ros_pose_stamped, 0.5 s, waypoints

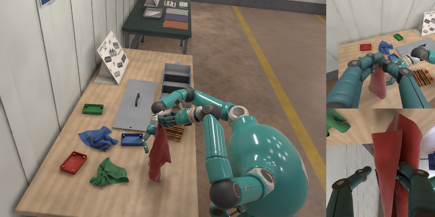R 535 48 168, -1 91 -42, -100 -1 -1, 40, tips 0 -29 146, 12 28 147, -12 28 147. L 509 65 380, 79 -37 -49, -42 -91 0, 0, tips 0 2 146, 12 -2 145, -12 -7 148. Base. Camera 495 975 1087, 1 -81 -58, -99 -7 8
right_pose: {position: {x: 0.5348, y: 0.0480, z: 0.1683}, orientation: {x: -0.600, y: 0.592, z: 0.380, w: 0.380}}
right_gripper: {position: 0.0401}
right_thumb: {thumb_x: 0.0000, thumb_y: -0.0290, thumb_z: 0.1457}
right_index: {index_x: 0.0115, index_y: 0.0282, index_z: 0.1468}
right_middle: {middle_x: -0.0115, middle_y: 0.0282, middle_z: 0.1469}
left_pose: {position: {x: 0.5086, y: 0.0646, z: 0.3804}, orientation: {x: 0.844, y: -0.187, z: 0.490, w: 0.110}}
left_gripper: {position: 0.0000}
left_thumb: {thumb_x: 0.0000, thumb_y: 0.0021, thumb_z: 0.1456}
left_index: {index_x: 0.0115, index_y: -0.0022, index_z: 0.1452}
left_middle: {middle_x: -0.0115, middle_y: -0.0069, middle_z: 0.1479}
base: {forward: 0.0000, left: 0.0000, turn_left: 0.000}

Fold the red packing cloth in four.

right_pose: {position: {x: 0.5342, y: 0.0474, z: 0.1652}, orientation: {x: -0.601, y: 0.592, z: 0.380, w: 0.379}}
right_gripper: {position: 0.0402}
right_index: {index_x: 0.0115, index_y: 0.0278, index_z: 0.1471}
right_middle: {middle_x: -0.0115, middle_y: 0.0278, middle_z: 0.1472}
left_pose: {position: {x: 0.5088, y: 0.0649, z: 0.3805}, orientation: {x: 0.844, y: -0.187, z: 0.491, w: 0.110}}
left_thumb: {thumb_x: 0.0000, thumb_y: -0.0265, thumb_z: 0.1261}
left_index: {index_x: 0.0115, index_y: 0.0184, index_z: 0.1336}
left_middle: {middle_x: -0.0115, middle_y: 0.0190, middle_z: 0.1333}
base: {forward: 0.0000, left: -0.0001, turn_left: 0.000}
